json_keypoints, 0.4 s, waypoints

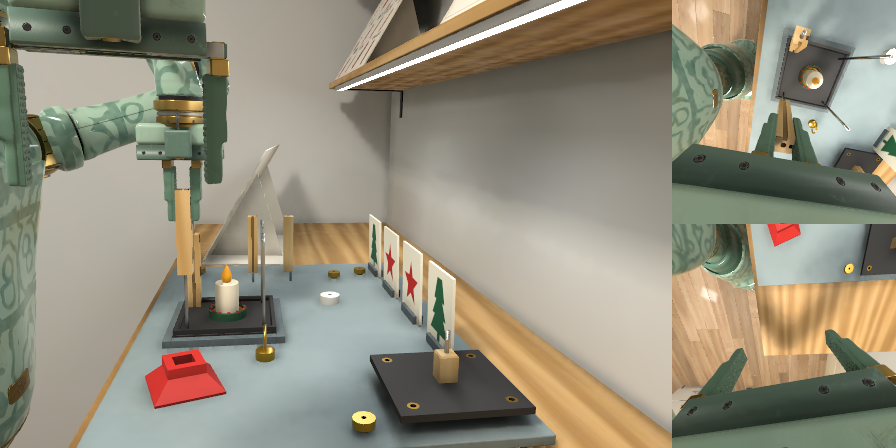R 362 -301 292, -1 1 -100, 98 18 -1, 110. L 356 76 200, 0 0 -100, 100 -1 0, 19. Base. Camera 447 -678 322, 16 97 -18, 99 -16 2
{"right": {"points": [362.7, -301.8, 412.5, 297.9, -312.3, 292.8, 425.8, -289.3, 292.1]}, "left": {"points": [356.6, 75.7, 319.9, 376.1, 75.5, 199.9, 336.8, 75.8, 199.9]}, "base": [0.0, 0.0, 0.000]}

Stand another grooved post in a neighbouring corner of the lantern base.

{"right": {"points": [362.9, -301.9, 412.4, 298.1, -312.4, 292.7, 426.0, -289.3, 292.0]}, "left": {"points": [355.5, 76.5, 252.8, 365.6, 76.1, 132.8, 345.6, 76.2, 132.8]}, "base": [0.0, -0.2, 0.000]}
